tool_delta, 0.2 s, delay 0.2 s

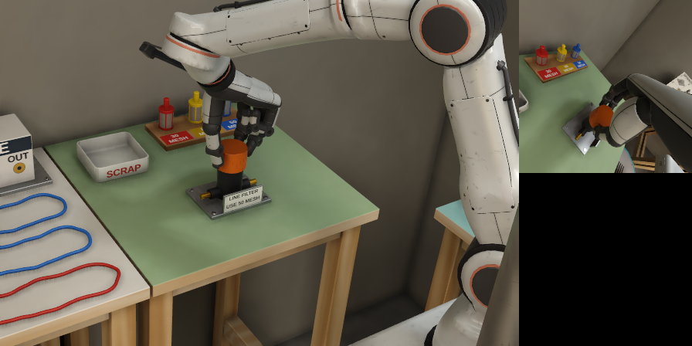R 11 769 1274, 1 100 -1, 61 0 79, 48, tips 23 31 177, 34 100 178, 9 100 178, -15 61 79, -31 60 73. Camera 873, 4 54 84, 100 -8 0

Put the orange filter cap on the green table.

R499500493500501416485t502539488i497481495m499481493r500501500l501500500
